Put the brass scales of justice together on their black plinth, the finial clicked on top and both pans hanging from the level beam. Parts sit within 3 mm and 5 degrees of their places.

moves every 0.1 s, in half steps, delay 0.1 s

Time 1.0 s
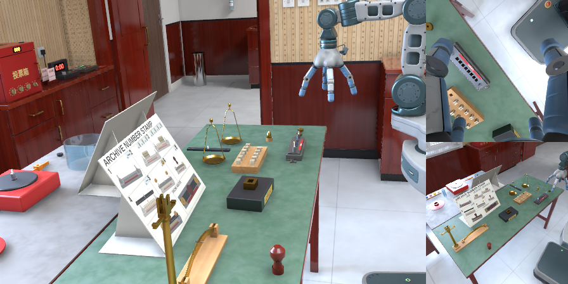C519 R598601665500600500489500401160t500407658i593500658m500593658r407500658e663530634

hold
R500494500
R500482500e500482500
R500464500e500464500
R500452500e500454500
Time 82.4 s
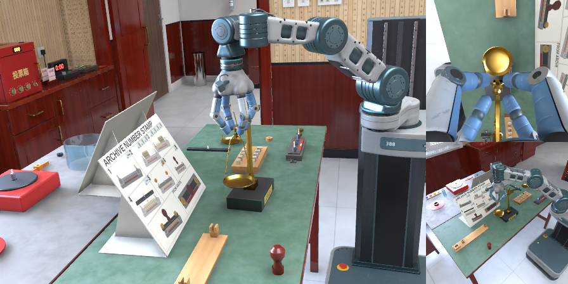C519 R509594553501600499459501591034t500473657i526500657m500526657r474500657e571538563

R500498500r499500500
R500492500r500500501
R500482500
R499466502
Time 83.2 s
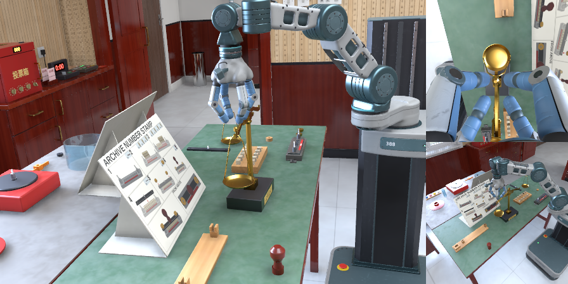C519 R508585555500600500459500591036t500473657i527500657m500528657r473500658e573529572

R456474580499498512500e492480567
R448484588500500513500e492486567
R444490596501500516500e492488567
R443490600501498516500e491492561
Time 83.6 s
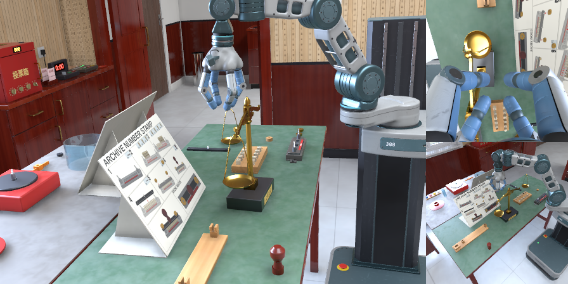C519 R499580570493600501458496591036t500473657i527500657m500528657r473500658e572524587

R447492598502498514500e490496556
R449494600502500514500
R453496600502498514500
R469502603
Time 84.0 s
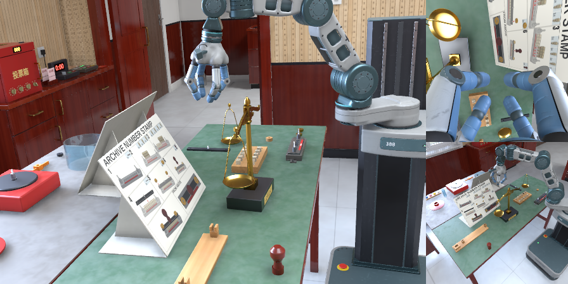C519 R488579592482598502458490590036t500473657i527500657m500528657r473500658e570523599

R487508603501500506500
R503516605500500500500
R517520606500498497500
R523522608499498494500
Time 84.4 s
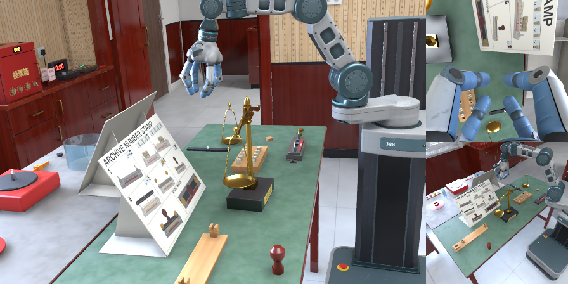C519 R484581614479598503458488590036t500473657i527500657m500528657r473500658e570522611

R526522608498498493500
R526522608498500493500
R526524608499500494500
R526524608500498493500
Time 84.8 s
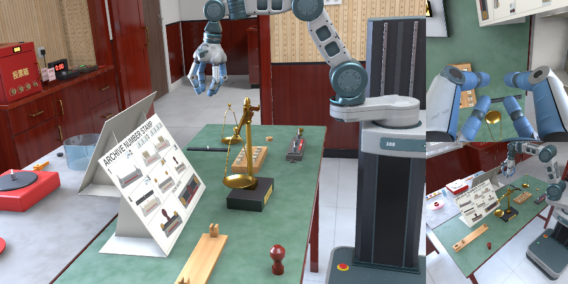C519 R489585637483598502456491589036t500473657i527500657m500528657r473500658e571521623

R524524607500498493500
R523524608499500492500
R525522609498500493500
R526522608499498494500
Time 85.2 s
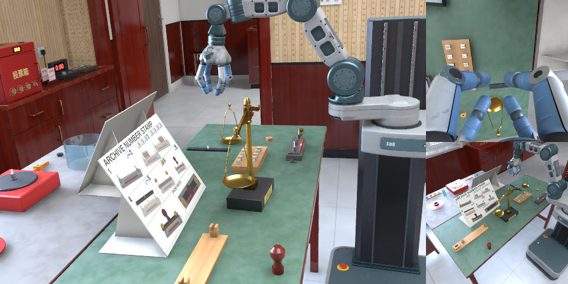C519 R494591660488599501455493589036t500473657i527500657m500528657r473500658e570523635

R526524608499498494500
R524524607500500493500
R525524609500500493500
R524524607499500494500
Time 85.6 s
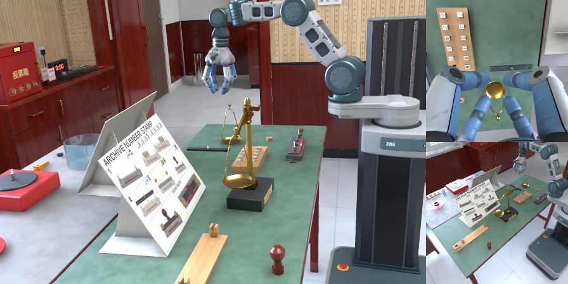C519 R500596683493600500454496589036t500473657i527500657m500528657r473500658e568527648

R525524605499498494500
R524526604500498493500
R521530597
R517534576501500496500
